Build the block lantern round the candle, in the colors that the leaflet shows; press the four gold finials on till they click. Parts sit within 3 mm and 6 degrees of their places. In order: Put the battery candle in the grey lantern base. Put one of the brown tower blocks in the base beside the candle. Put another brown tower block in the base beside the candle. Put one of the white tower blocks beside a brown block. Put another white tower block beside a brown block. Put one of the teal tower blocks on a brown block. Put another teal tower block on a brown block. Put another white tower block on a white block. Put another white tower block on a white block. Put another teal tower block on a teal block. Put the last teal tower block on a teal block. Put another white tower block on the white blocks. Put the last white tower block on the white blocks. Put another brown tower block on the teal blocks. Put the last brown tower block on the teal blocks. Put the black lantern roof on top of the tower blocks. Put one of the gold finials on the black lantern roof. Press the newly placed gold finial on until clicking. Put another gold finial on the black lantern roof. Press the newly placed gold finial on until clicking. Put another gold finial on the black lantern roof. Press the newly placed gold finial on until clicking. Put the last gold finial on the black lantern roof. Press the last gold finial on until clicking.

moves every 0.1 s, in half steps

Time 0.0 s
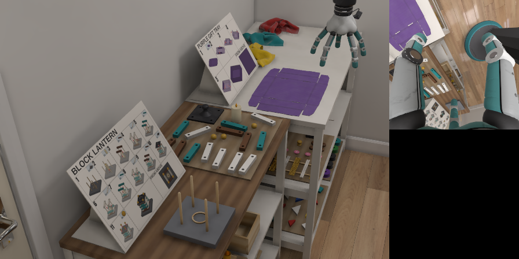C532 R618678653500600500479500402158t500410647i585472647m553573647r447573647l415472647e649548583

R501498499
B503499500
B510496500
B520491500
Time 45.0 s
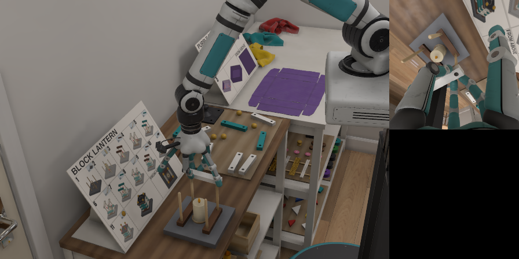C532 R490721549500600500540500592021t500481647i597468642m511515647r489514647l406469643e549576565

R501518501
R503526503
R504540502
R503556500
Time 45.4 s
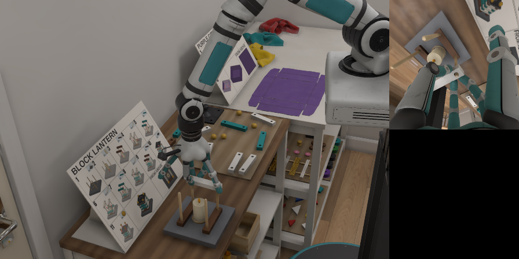C532 R490729549500600500540500592021t500481647i597468642m511515647r489514647l406469643e546581564

R501568501
R501572501
R503568503t500507497m501496499r500496499
R504554502t500502499m500499500r500499500
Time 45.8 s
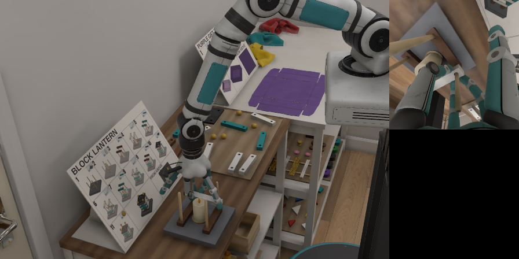C532 R490744549500600500540500592021t500481647i597468642m511515647r489515647l406469643e540592563

R503538500t500499500m500501500r500501500
R503518500
R501504501t500499500m501501500r499500500
Rr498501500
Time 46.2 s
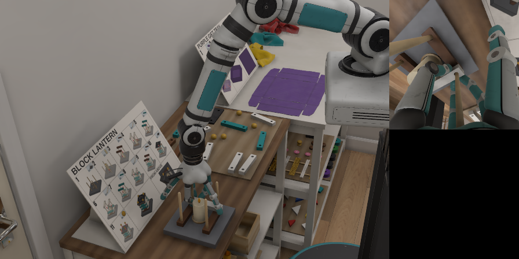C532 R490748549500600500540500592024t500479648i597468642m511516647r489516647l406469643e538596562

Rt500497500m503502500r497502500
hold
Ri503499498l497499498
R501494501t500500499i509497494r500501500l489497493
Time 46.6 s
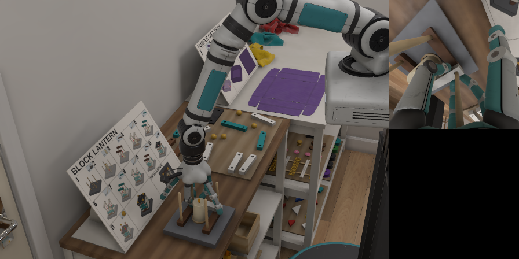C532 R490748549500600500540500592030t500476648i598468641m514518647r486518647l405469642e538596562

R503476503i510497492m500501500l488496492
R504452502i509497493l488496491
R503422500r500501500l491497492
R501400501i505499496l493498494
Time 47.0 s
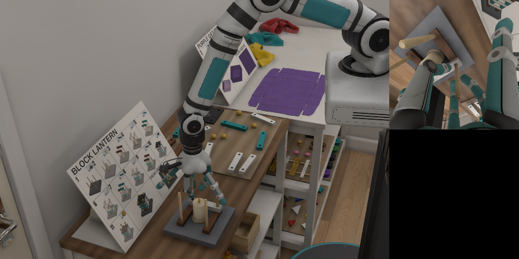C532 R490736549499600500540500592030t500477647i606465635m514519647r487518647l392465633e542589563

R503390506500498500500l495498496
R504396513500494500500i504499497
R505430533500482497500i504499496l499500499
R506468551500470497500
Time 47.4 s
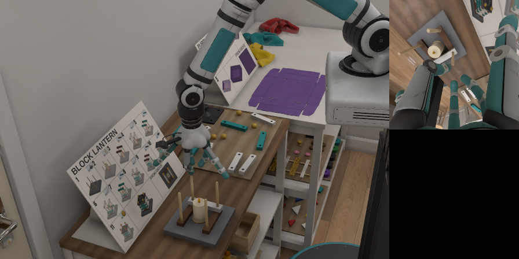C532 R491718554500600500531500595030t500477647i609465633m514519647r487519647l388464630e550574567

R509498557500464500500i504499496
R507510553500462500500i504499496
R507516550500462500500
R507516550500462500500
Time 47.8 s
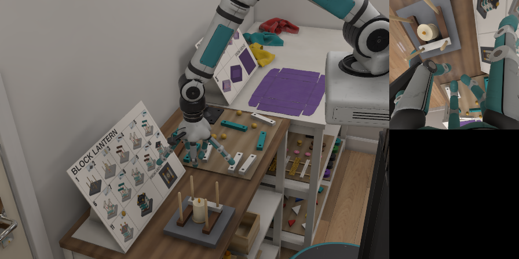C532 R491721565500600500503500600030t500477647i609465633m514519647r487519647l388464629e550574573

R507516550500462500500
R509516549500462500500
R509518549501462501500
R507518550501462501500
